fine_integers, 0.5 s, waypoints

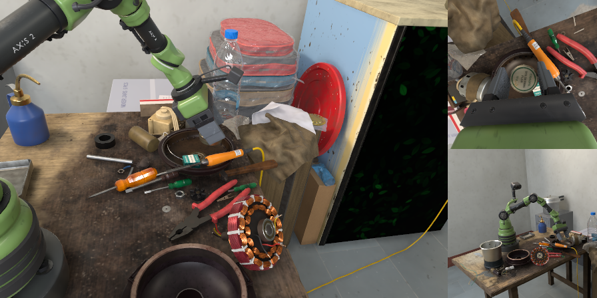R 440 -58 100, 34 -42 -84, -80 -59 -2, 52. Camera -67 -388 455, 71 42 -56, 55 -83 7
43983,-5847,10025,25034,-12740,7485,5181

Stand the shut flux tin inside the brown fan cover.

44901,-4496,8498,25912,-10741,7941,4206
